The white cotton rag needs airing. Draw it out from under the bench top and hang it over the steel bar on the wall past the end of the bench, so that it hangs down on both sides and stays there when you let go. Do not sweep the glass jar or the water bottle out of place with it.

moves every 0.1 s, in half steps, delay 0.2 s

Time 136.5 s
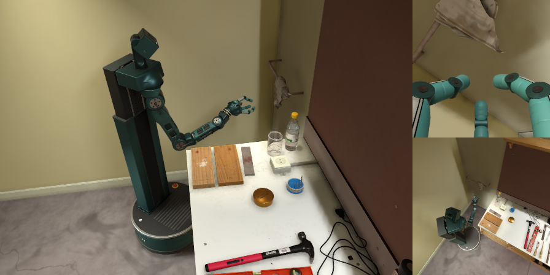C538 R547782688590513542501595469037t500474653i523513653m477514653e434811642

hold
hold
hold
hold
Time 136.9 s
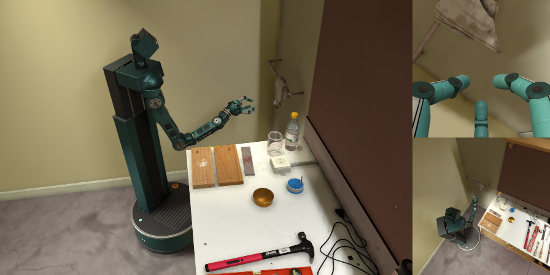C538 R547782688590513542501595469037t500474653i523513653m477514653e434811642

hold
hold
hold
hold
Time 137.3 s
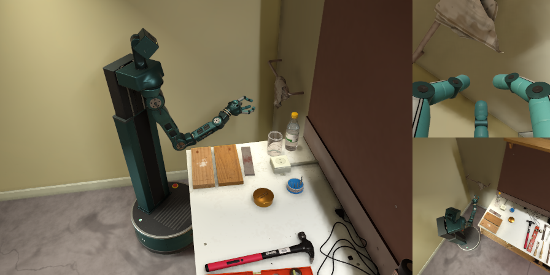C538 R547782688590513542501595469037t500474653i523513653m477514653e434811642

hold
hold
hold
hold
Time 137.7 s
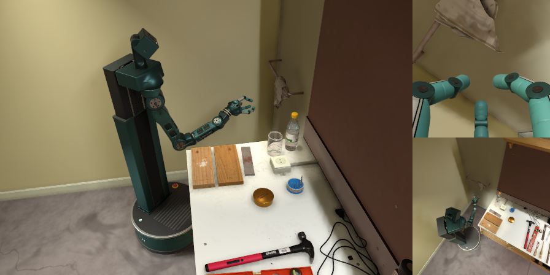C538 R547782688590513542501595469037t500474653i523513653m477514653e434811642

hold
hold
hold
hold
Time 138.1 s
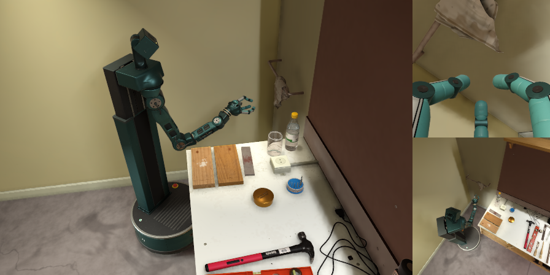C538 R547782688590513542501595469037t500474653i523513653m477514653e434811642

done
